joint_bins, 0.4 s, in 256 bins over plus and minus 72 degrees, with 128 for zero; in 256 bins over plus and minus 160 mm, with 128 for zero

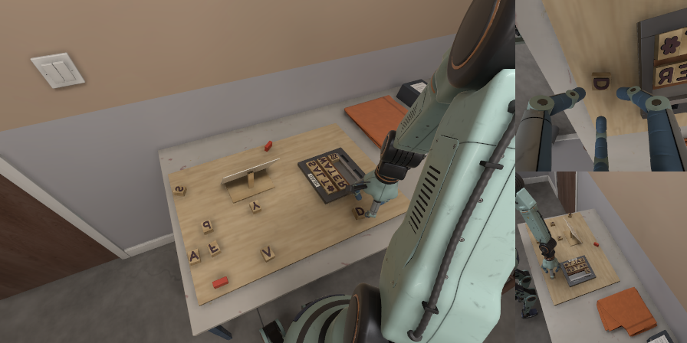R joints 45 22 130 2 21 -3, 239 -284 78, -2 -8 -100, 73 -69 4, 53, tips 0 -35 147, 30 17 147, -30 17 147. Torso joints 287. Base. Camera 41 180 711, 56 -25 -79, -40 -92 0

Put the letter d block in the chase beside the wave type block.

128 130 128 128 127 128 96 128 128 128 128 128 128 128 128 128 128 128 128 128
